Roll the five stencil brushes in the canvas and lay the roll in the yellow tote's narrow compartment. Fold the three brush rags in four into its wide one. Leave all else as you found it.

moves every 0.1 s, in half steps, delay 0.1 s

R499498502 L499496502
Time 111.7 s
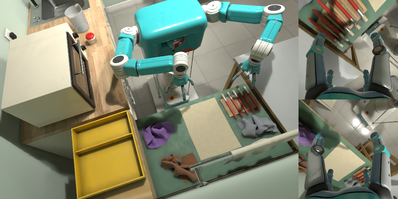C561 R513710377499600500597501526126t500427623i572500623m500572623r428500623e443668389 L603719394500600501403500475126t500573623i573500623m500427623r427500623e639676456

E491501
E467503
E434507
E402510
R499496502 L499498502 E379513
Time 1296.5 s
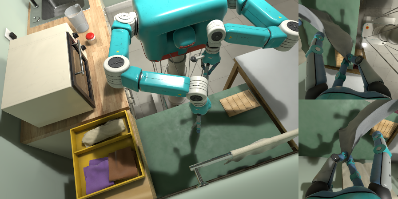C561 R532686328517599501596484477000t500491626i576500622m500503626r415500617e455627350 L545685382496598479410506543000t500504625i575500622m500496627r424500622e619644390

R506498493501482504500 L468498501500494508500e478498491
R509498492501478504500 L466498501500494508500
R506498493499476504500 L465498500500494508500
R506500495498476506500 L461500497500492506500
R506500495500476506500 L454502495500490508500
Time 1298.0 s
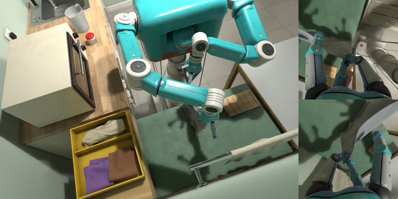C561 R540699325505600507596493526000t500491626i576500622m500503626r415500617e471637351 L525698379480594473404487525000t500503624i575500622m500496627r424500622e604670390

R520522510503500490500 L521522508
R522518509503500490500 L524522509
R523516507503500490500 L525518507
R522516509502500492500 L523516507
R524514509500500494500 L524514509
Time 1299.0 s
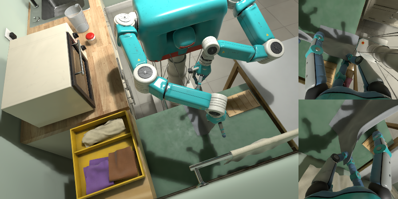C561 R552708329519598511594479525000t500491626i576500622m500503626r415500617e476646353 L538707383479594473404486525000t500503624i575500622m500496627r424500622e618676398

hold
R499496502
hold
hold
R499496502
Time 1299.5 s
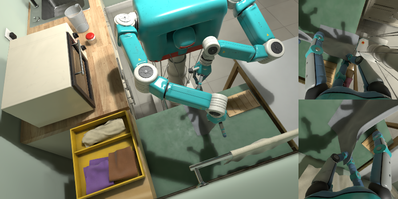C561 R552708329519598511594479525000t500491626i576500622m500503626r415500617e476645353 L537707383479594473404486525000t500503624i575500622m500496627r424500622e618677398

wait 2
R499496502
hold
R499496502
hold
R501500502 L501502502
R507506504501500496500 L507508504501500498500
R511512505502500494500 L513512506501500496500
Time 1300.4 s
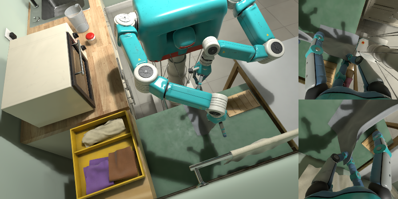C561 R552708329519597511594478525000t500491626i576500622m500503626r415500617e477646353 L538708383479594473404486525000t500503624i575500622m500496627r424500622e619677399

R513514506500500492500 L513514506e512498508
R513516506500500492500 L513514506499500498500
R515516506502500492500 L515514506499500496500
R517514507502500492500 L517516507501500496500
R517516507502500492500 L517516507
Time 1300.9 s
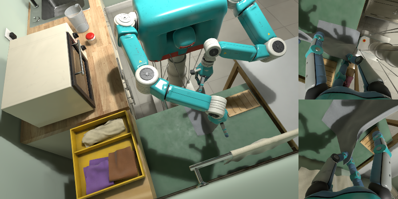C561 R557713330526596513593471525000t500491626i576500622m500503626r415500617e478651354 L542712384483595473404489525000t500503624i575500622m500496627r424500622e622678401

R517516507503500490500 L517516507501500496500
R516518509503500490500 L519518508
R518518509501500490500 L521520508501500496500
R522518509501500490500 L524520509502500494500
R526520510503500490500 L526518510502500494500
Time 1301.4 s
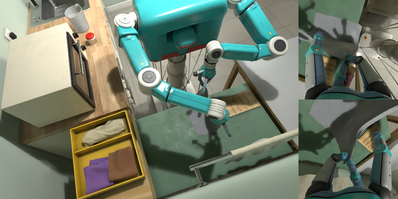C561 R562719332535593515590463524000t500491626i576500622m500503626r415500617e479656355 L547718386486596475404492525000t500503624i575500622m500496627r424500622e627679405

R528520510503500490500 L530518513502500494500
R528520510501500488500 L528520512502500492500
R522522511503500488500 L522522511502500492500
R507520506502502492500 L507522504502498492500
R487520500 L487522500502498492500
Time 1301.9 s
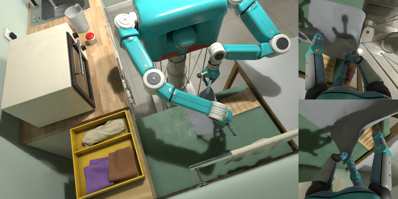C561 R569725335543588518586454523000t500491626i576500622m500503626r415500617e483663358 L554724388492597477403498525000t500503624i575500622m500496627r424500622e630681408

R473518494 L472518496502498492500
R465510492499498502500e472500488 L465508492501494496500
R463504491499498504500e471492485 L463502491501490498500e457508477
R463500491499500504500 L460502493501488498500e455506476
R462502493499500504500 L460502493501488498500
